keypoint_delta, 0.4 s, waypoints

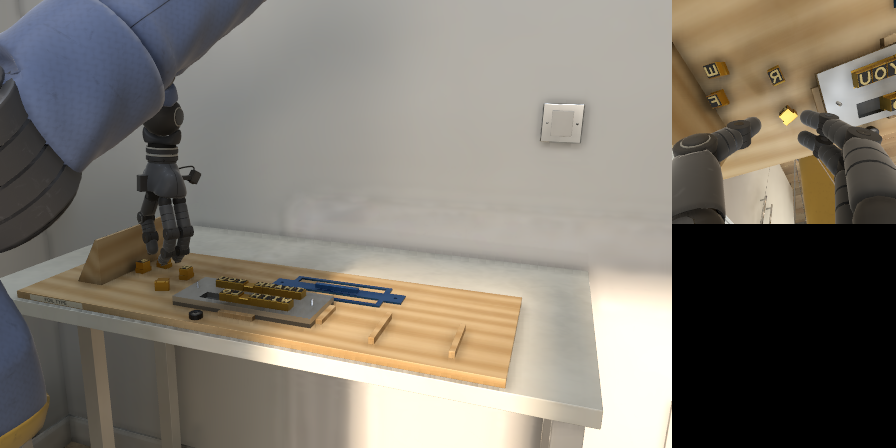R -342 352 1120, -5 100 -3, 70 2 -71, 49, tips 0 -42 177, 15 30 178, -15 30 178. Base. Camera 447, 0 26 97, 100 -1 0

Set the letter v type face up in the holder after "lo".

R494500507499500450509500530t500510500i500495499m500495500 B500500500
